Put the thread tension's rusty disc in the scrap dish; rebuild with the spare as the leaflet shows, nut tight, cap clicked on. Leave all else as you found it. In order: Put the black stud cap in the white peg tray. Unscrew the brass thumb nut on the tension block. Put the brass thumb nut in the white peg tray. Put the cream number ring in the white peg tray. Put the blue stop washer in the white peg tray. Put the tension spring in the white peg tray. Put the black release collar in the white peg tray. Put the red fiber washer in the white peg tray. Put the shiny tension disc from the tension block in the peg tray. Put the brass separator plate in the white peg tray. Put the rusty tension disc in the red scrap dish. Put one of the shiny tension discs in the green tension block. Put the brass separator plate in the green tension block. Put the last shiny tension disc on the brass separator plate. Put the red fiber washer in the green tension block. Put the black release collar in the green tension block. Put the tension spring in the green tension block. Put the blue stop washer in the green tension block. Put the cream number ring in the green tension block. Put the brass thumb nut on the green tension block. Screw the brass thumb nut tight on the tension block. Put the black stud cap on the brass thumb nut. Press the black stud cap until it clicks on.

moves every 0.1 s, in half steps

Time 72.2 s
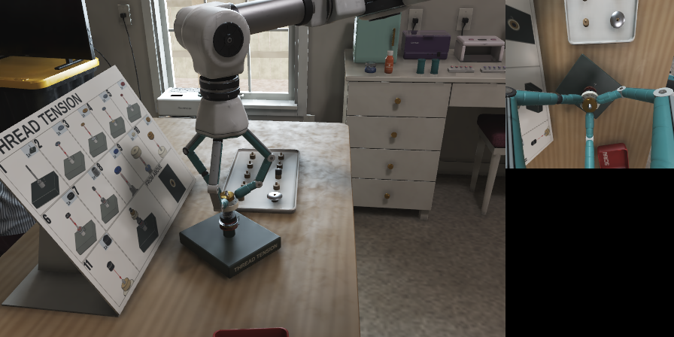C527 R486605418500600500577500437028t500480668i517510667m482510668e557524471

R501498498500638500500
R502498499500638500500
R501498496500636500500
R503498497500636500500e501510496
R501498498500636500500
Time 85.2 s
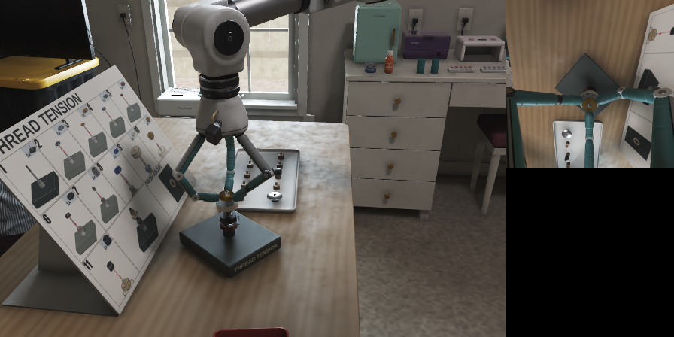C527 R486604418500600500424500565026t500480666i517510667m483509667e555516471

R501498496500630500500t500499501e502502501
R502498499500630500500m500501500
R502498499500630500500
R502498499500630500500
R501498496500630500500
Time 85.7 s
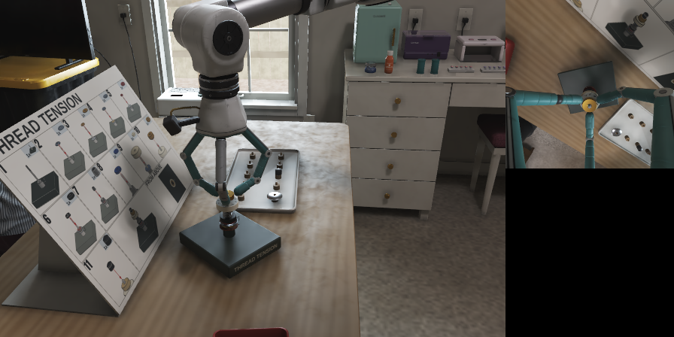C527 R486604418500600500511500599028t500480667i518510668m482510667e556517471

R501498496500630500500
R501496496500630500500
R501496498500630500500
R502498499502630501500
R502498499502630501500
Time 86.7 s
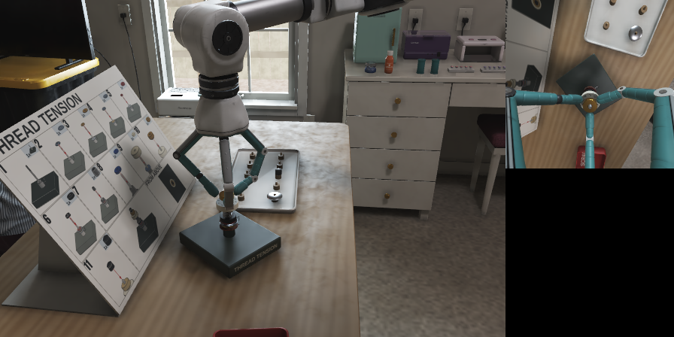C527 R486604418500600500588500453028t500480667i518510668m482510667e557522471

R501496496500586500500
R501498496502546501500
hold
hold
hold
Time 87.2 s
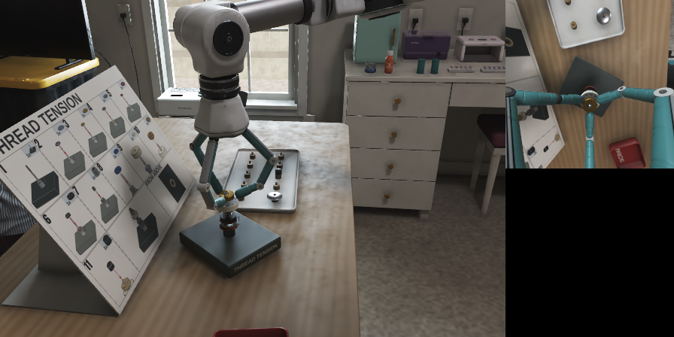C527 R486604418500600500564500423028t500480667i518510668m482510667e557523471

hold
R501496498500498500500t500505500i496497500m504498500
R501496498500490500500
R502496499500452500500t500505500i495497500m504498500
R502498499500410500500t500499500i500500499m500499500
R501498498500378500500t500503498i496498497m503498498
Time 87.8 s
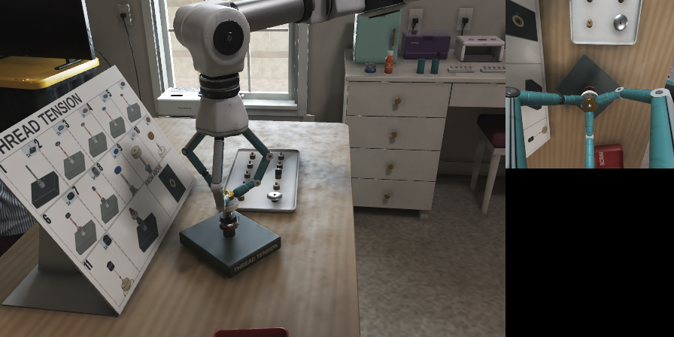C527 R486604418500600500586500449022t500483668i515509668m485508668e557522471

R501498498500366500500t500507496i493495495m507496496
R501496496500364500500t500509495i490494495m510495494
R501496496500364500500
R503496497500362500500m510495495
R503494497500362500500
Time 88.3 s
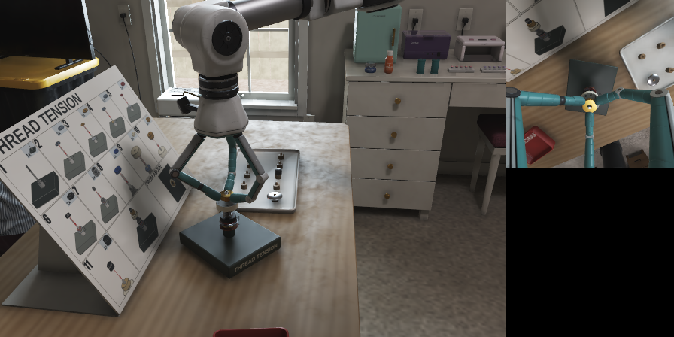C527 R485604418500600500589500546019t500485667i514508667m485508667e556519471

R503494497500362500500i492494496
R503494497500364500500
R503494497499364502500
R502494499499362502500
R502494499500362500500
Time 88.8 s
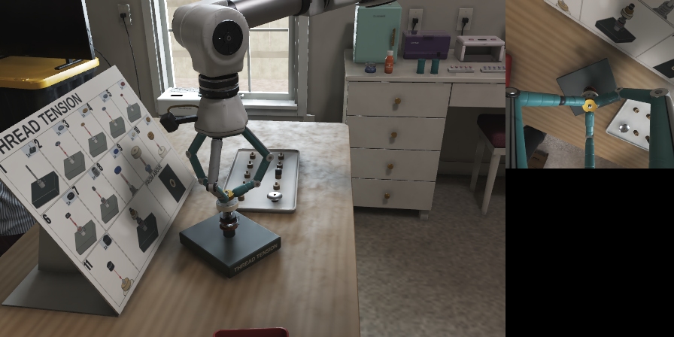C527 R486604418500600500517500599019t500485667i514508667m486508667e556517471

R502494499500362500500
R502494499500364500500
R502494499500364500500
R502494499500362500500
R502494499500362500500
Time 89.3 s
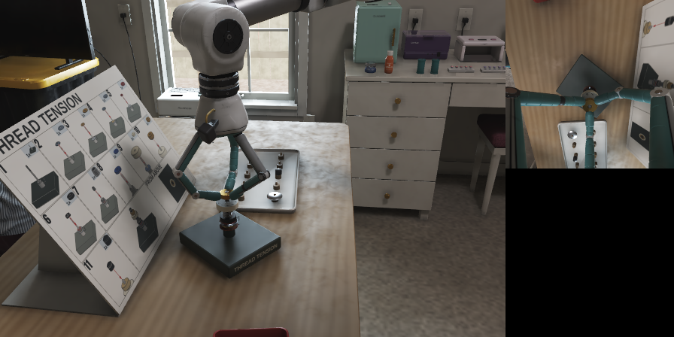C527 R486603418500600500418500557019t500485666i515507667m486508667e555515471

R502496499500362500500
R501498498500370500500t500506497i490496495m510495494
R501498498500408500500
hold
hold
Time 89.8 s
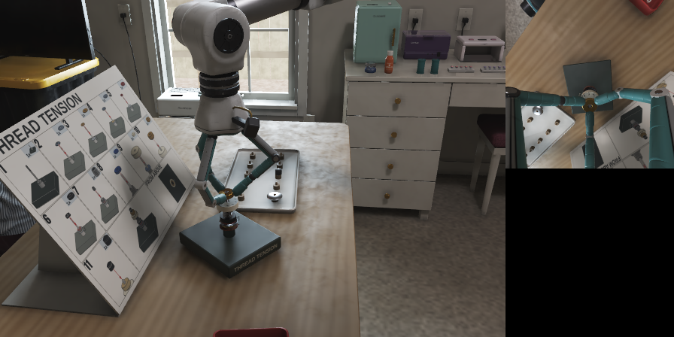C527 R486603418500600500400500491019t500485666i514508667m486508667e555514472

Rt500503499i493497497m507497496
hold
R502498499500500500500
R502494499
R502488499
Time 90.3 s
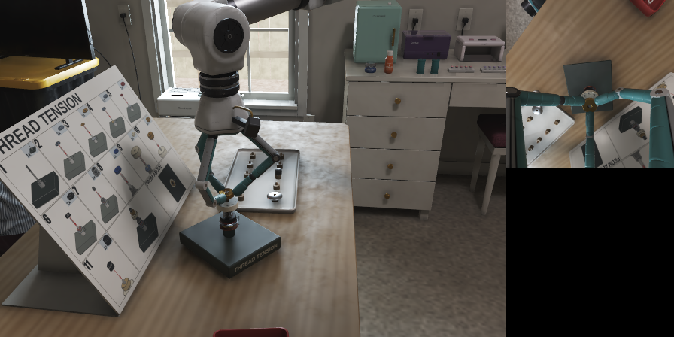C527 R486603418500600500401500489019t500484667i514508667m486509667e555514472

R501476498
R501462498
R502454509500508500500t500504498
R505454528500524500500
R509468554500538500500
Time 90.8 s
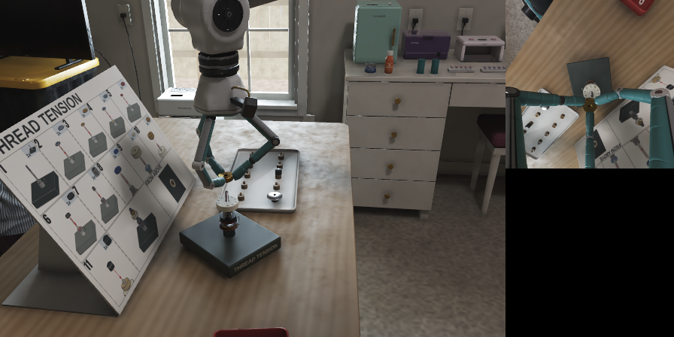C527 R486596420500600500400500494019t500484667i514508667m486509667e556510473

R511488577500546500500
R513506594500548500500
R513518601500550500500
R515522603500550500500
R513524602500548500500
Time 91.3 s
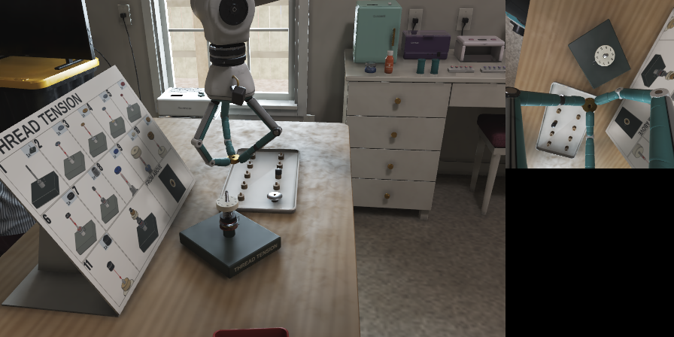C527 R488597440500600500405500530019t500484667i514508667m486509667e565511483

R513522602500548500500
R513522602502548501500
R513522601502548501500
R513524601502548501500
R513526601500548500500
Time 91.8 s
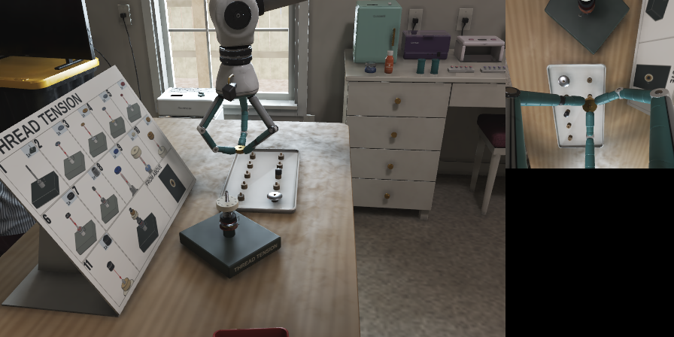C527 R491604465500600500424500565019t500484667i514508667m486509667e574513489

R514532599500548500500
R512544588502548501500m507496495
R510558571502548501500
R506564547502548501500
R506564526502546501500e496526491
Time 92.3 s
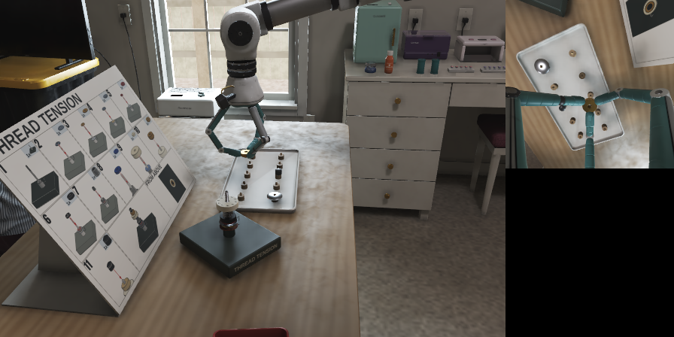C527 R493615481500600500452500588019t500484667i514508667m486508667e578517491

R502550509501542502500
R502534501501534502500
R501518498499524502500
hold
R503500497500506500500
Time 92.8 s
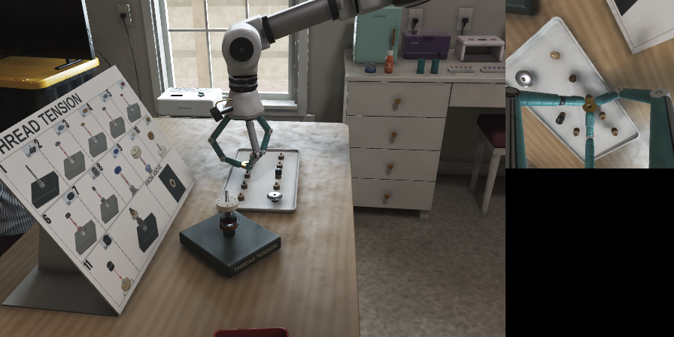C527 R493622482500600500470500595019t500484667i514508667m486508667e577520490

hold
hold
hold
R501498498
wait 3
R501502496
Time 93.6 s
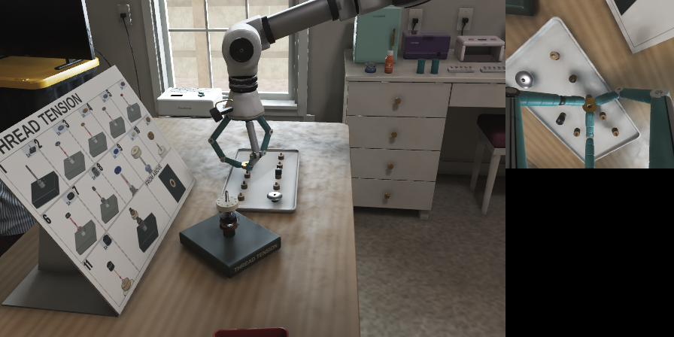C527 R493622482500600500471500596019t500484667i514508667m486508667e577520490

R501506496
R501510496
R501510496
R501508496
R501506496
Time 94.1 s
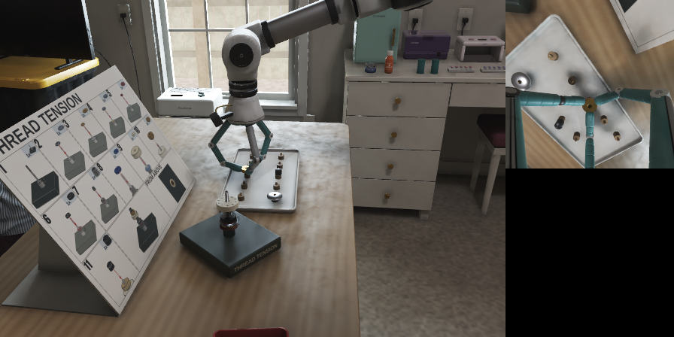C527 R493624482500600500471500596019t500484667i514508667m486508667e577521489

hold
hold
hold
Rt500503499i495498497m506497497
Rt500501500i498499499m502499499
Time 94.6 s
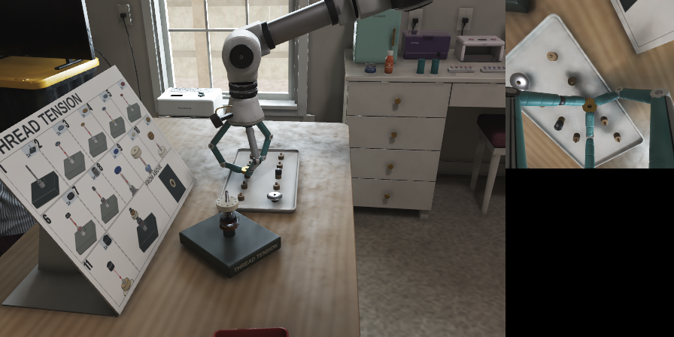C527 R493625482500600500471500596020t500484667i514508667m486508667e577522489

Rt500499500i501500500m499500500
Rt500499500i501501500m499501500
Rt500498500i502501500m498501500
Rt500497500i502501500m498501500
Rt500494500i505503500m495503500
Rt500490500i509505500m492505500
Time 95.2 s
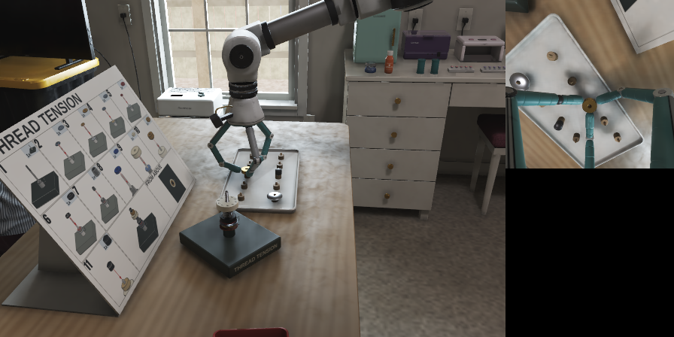C527 R493625482500600500471500596028t500480667i517510667m482510667e577522489

hold
Rt500495500
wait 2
R502496499
R502492499
R502484499m500500501
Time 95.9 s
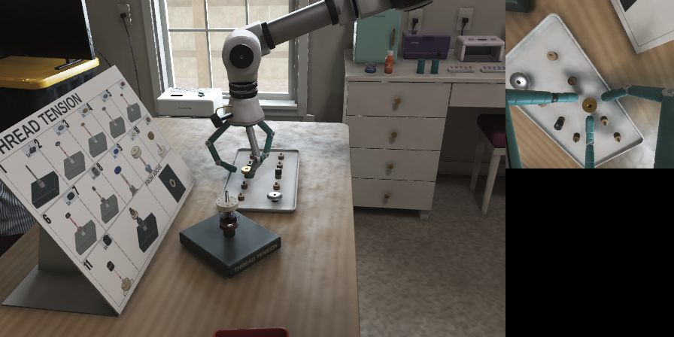C527 R493625482500600500471500596045t500471667i525514667m475514667e577522489

R501474498
R501464496500502500500
R501448490500512500500
R501434482500524500500
R497422458500536500500
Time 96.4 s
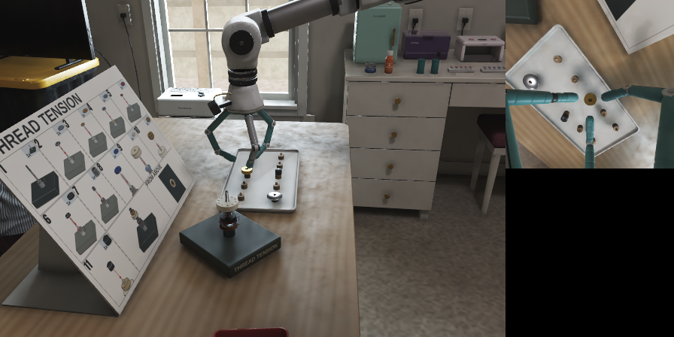C527 R492617481499600500477500597045t500471667i525514667m475514668e578518491

R495420431501544498500
R490432402501546498500
R490448388501548498500
R490460382500548500500
R490464380500548500500
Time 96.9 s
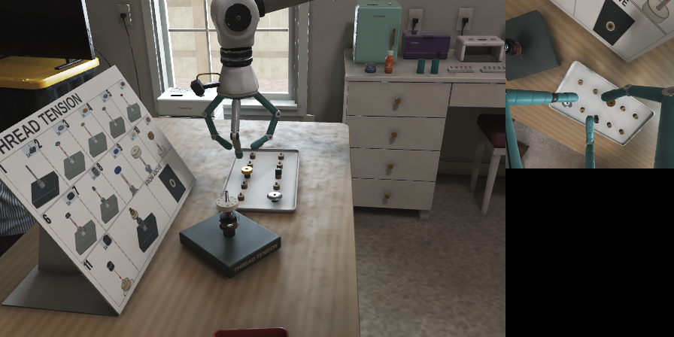C527 R491604465500600500507500600045t500471667i525514667m475514668e574513489

R489464377500548500500
R489464377500548500500
R489464377500548500500
R488466379498546499500
R489470383498546499500e450492454
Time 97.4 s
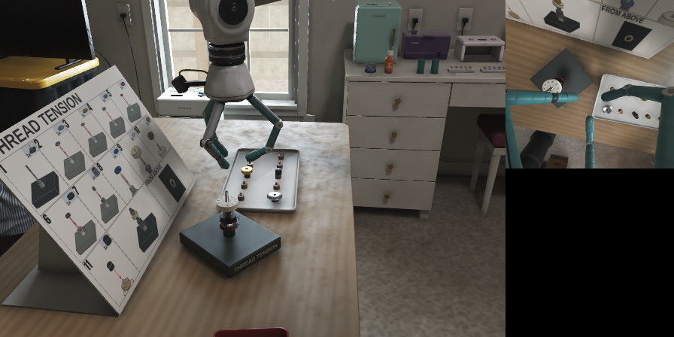C527 R488597439500600501542500591045t500471667i525514667m475514668e563512481

R489478390500544500500
R492496411500542500500
R496516435500536500500
R499526465500530500500
R500522484500524500500
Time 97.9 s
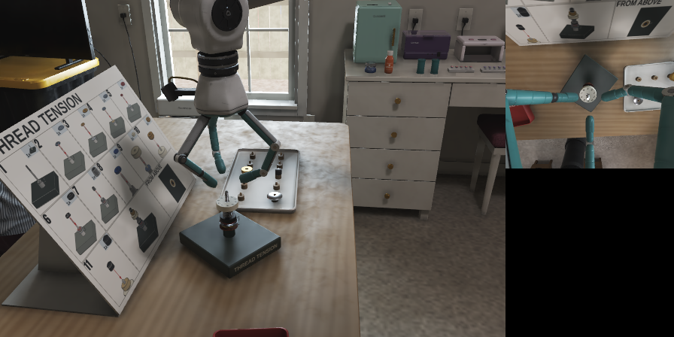C527 R486597418500600500569500572045t500471667i525514667m475514668e555512472

R502512494
hold
hold
hold
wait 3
R501506498
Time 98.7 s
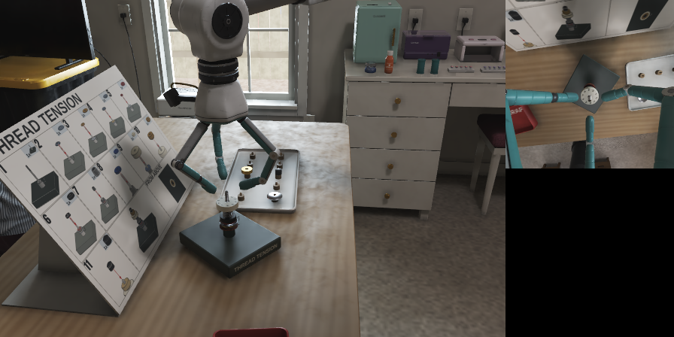C527 R486598418500600500573500568045t500471667i525514667m475514668e555513472

R501516498
R501530498
R501540496
R503540497
R503534497
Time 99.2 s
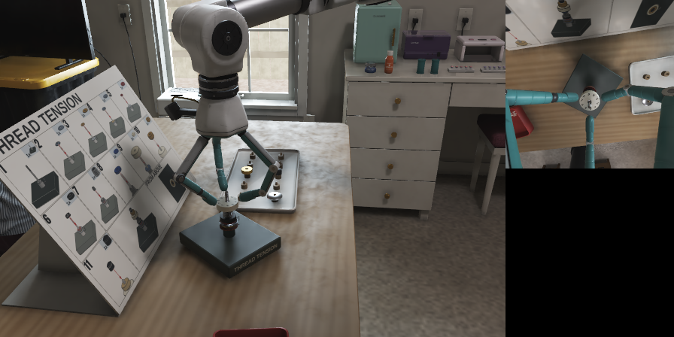C527 R486605418501600500573500568045t500471667i525514667m475514668e555517471

R501520498
R501510498
hold
hold
hold
Rt500503500i498499500m503498500
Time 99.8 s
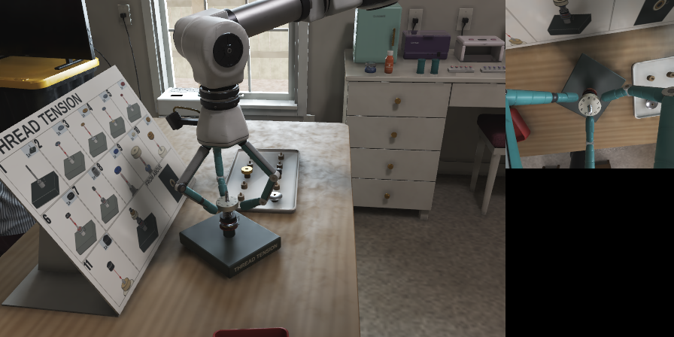C527 R486608418500600500573500568045t500471667i525514667m475514668e555518470

Rt500505500i496498500m505497500
hold
Rt500505500i496498500m505497500
Rt500501500i496498500m505497500
Ri496497500m500500499
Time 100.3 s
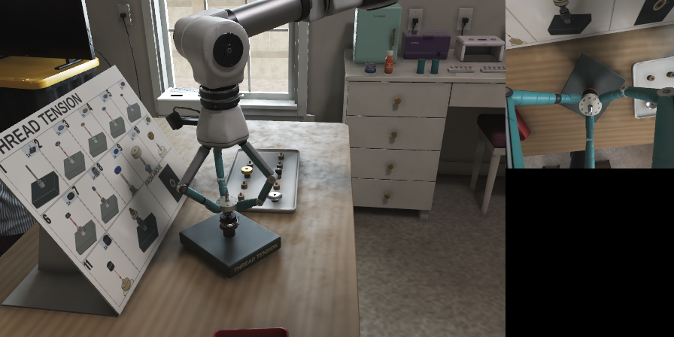C527 R486608418500600500573500568033t500476668i520512668m481511668e555518470

Rt500503499i498498499m503498498
Rt500507496i494497496m507496495
Rt500509496i493496496m509495496
Ri492496496
Rt500507497
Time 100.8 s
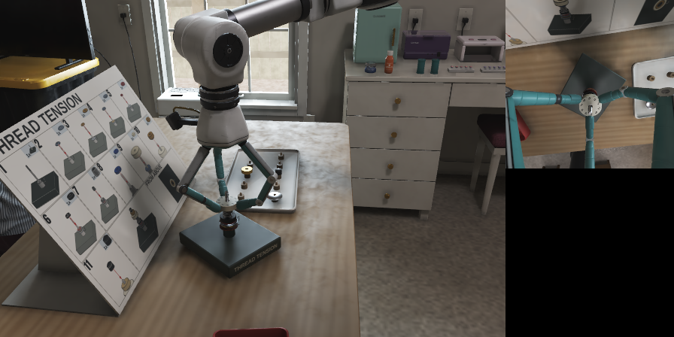C527 R486608418500600500573500568032t500478667i520511667m481511667e555518470

R502486499
R502472499
R502446499
R501430502500498500500
R504432526500484500500
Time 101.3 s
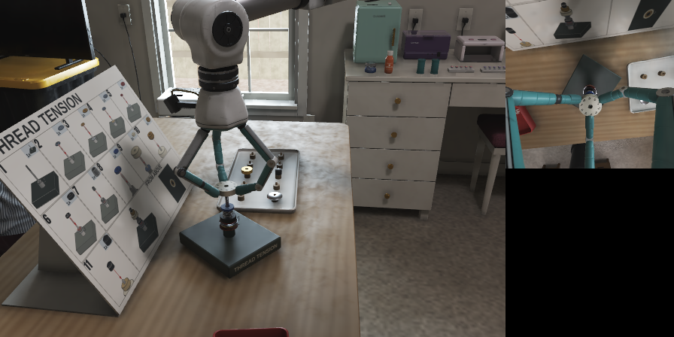C527 R486599418500600500573500568031t500478667i519512667m481511667e555515472

R508450556500470500500
R511478585500458500500
R514502605500452500500
R514518613500452500500i492495496m509495496
R515524618500452500500t500508497i491494495m510494495
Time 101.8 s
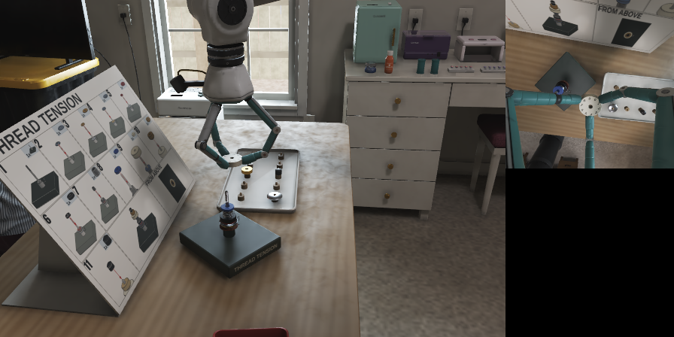C527 R488597439500600500548500588031t500478667i519512667m481511667e564511481

R515526618500452500500t500509496i490493494m512494494
R515528618500450500500i489493494m512493494
R514536611502450501500
R513548602502452501500
R510566581502452501500
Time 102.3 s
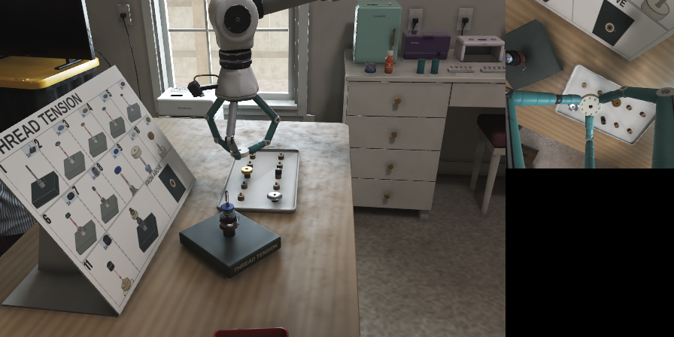C527 R490606463500600500513500599031t500478667i520512667m481510667e573513489

R508582558502452501500
R506582533502450501500t500506498i492495496m508496496
R505570514500452500500
R501548502500458500500
R501532498499466502500
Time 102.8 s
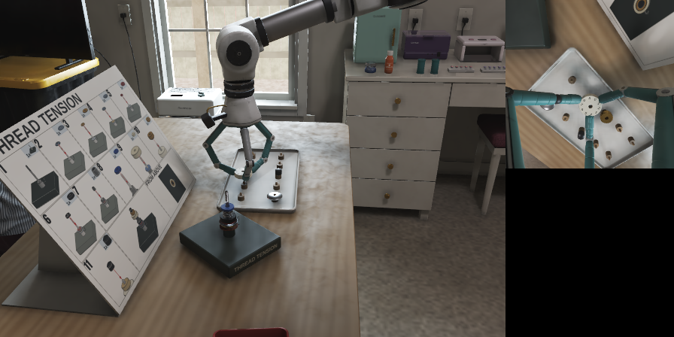C527 R491621470501600500481500598031t500478667i520512667m481510667e574520487

R501514498501478502500
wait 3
R501498496500500500500
hold
hold
R503502497
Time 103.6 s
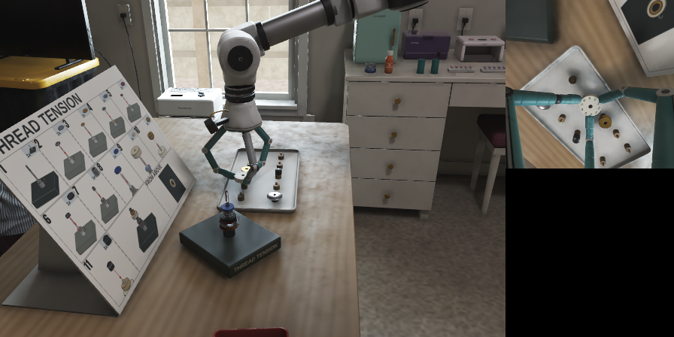C527 R491623470500600500472500596031t500478667i520512667m481510667e574521487

R505506497
R505510497
R502510499
R501508498
R501506498
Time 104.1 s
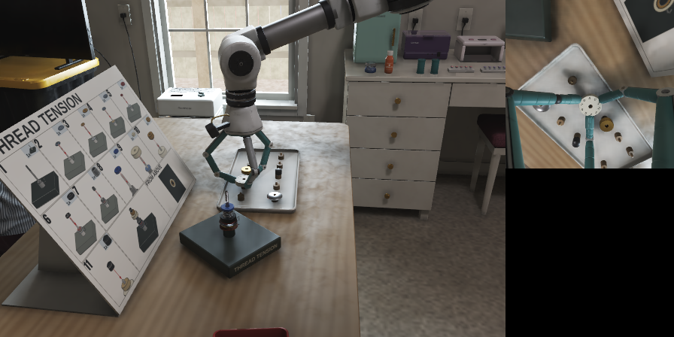C527 R491625470500600500472500596031t500478667i520512667m481510667e574523487

hold
Rm509497496
hold
hold
Rt500503498i496497498m504498498
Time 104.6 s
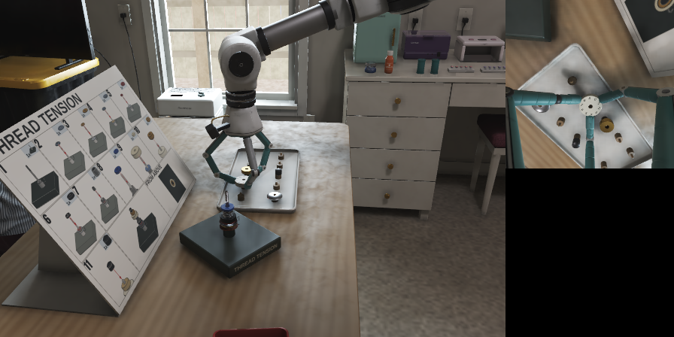C527 R491626470500600500472500596031t500478667i520512667m482511667e574523487

Rt500499500i499500500m500499500
Ri500501500m499500500
Rt500498500i501501500m498501500
Rt500498500i502501500m498501500
Rt500497500i503501500m498501500
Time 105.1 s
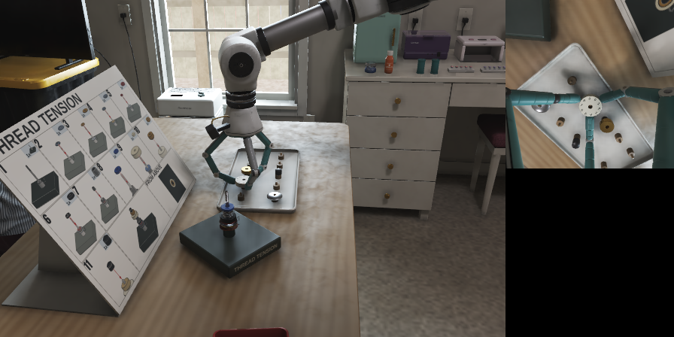C527 R491626470500600500472500596037t500475667i522513667m479512667e574523487

Rt500497500i503502500m497502500
Ri502501500m497502500
Rt500498500
hold
R501494496
R503488497
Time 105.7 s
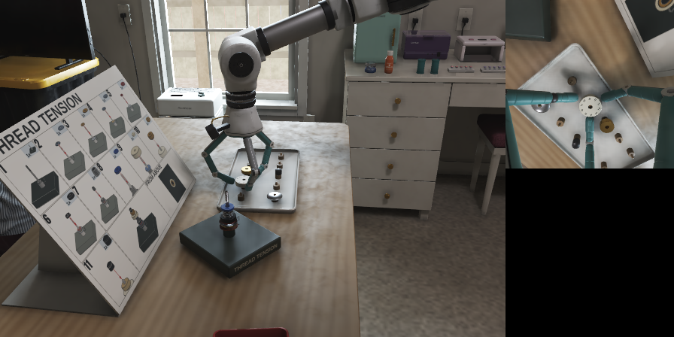C527 R491626469500600500472500596043t500472667i524514667m476514668e574523487

R502478499
R502466499
R501448496500508500500
R500432492500524500500
R498416475500538500500
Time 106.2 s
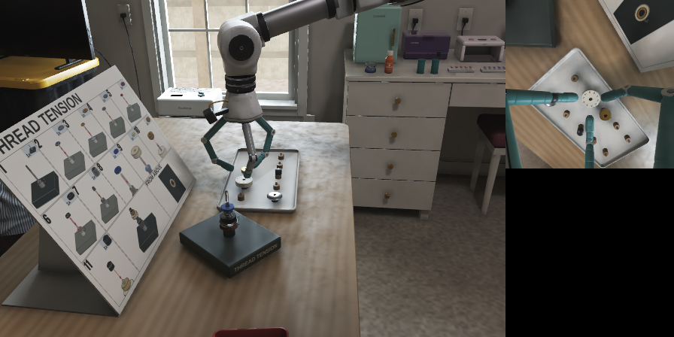C527 R491616469499600500479500598043t500472667i524514667m476514668e575519489

R495406455501546498500
R494412428501548498500
R490430404500548500500e471472486
R490448388500548500500e459480475
R488458379500548500500
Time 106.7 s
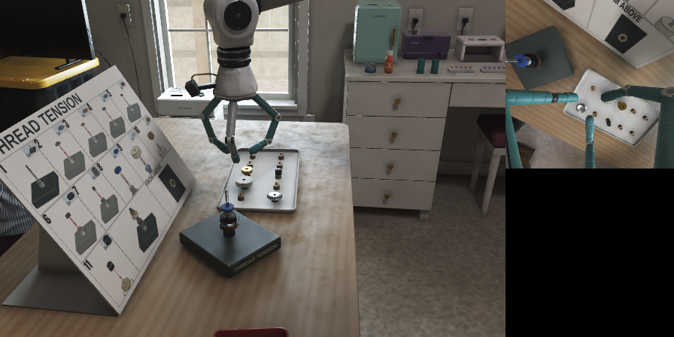C527 R489601452500600500515500599043t500472667i524514667m476514668e571512487

R487462377498550499500
R489466375498550499500
R490468380500550500500
R489472383500548500500
R491486399500548500500
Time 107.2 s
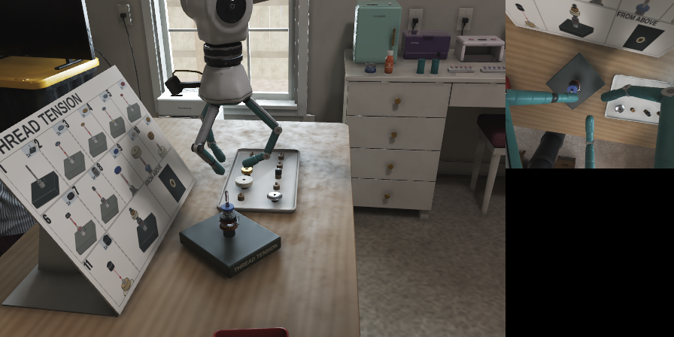C527 R487594426500600500550500587043t500472667i524514667m476514668e560511478

R493506422500548500500
R497522450500546500500
R498524475500540500500
R501518490500528500500
hold
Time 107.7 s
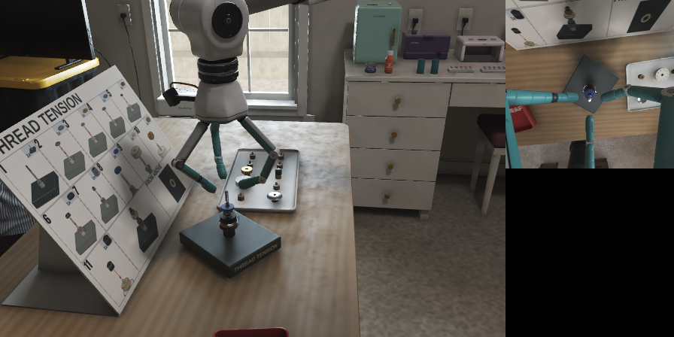C527 R486598418500600500573500569043t500472667i524514667m476514668e555514472

hold
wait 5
R501506498t500504500i496498500m504497500
R501518498
R501534498t500504500i496498500m504498500
R501544496t500501500i499499500m501500500
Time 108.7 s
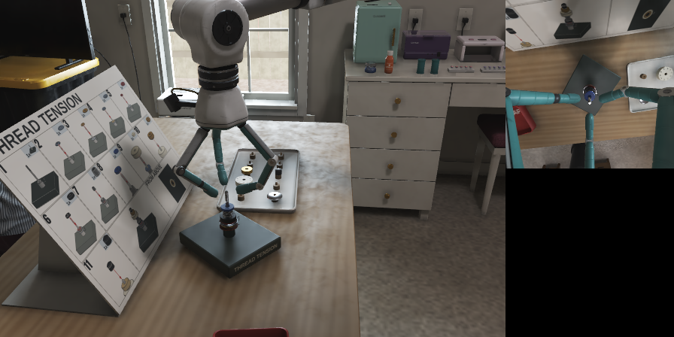C527 R486601418500600500573500568036t500475667i521512667m479511667e555515471

R503542497t500503499i496498498m504498498
R503536497t500502500i498499500m501499500
R502522499t500502499i498499499m503498499
R502512499t500505498i494496498m506496498
R501504498t500501500i499499500m501500500
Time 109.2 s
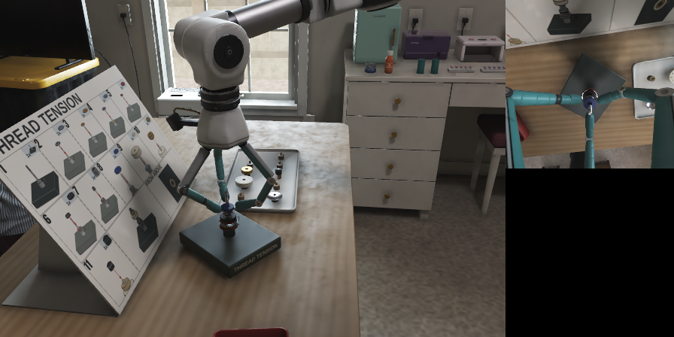C527 R486609418500600500573500568026t500479666i517510666m484509666e555519470

Rt500499502i502501502m498502502
Rm496503502
Rt500499501
hold
hold
Rt500505500i496497500m504497500
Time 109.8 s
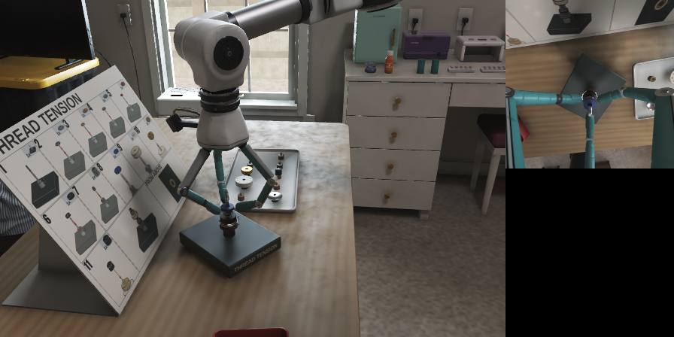C527 R486609418500600500573500568030t500478668i519511668m482511667e555519470

hold
Rt500505500i495497500m504497500
Rt500505500i495498500m504498500
Rt500505500i495498500m504498500
Rt500501499i498499499m502499499
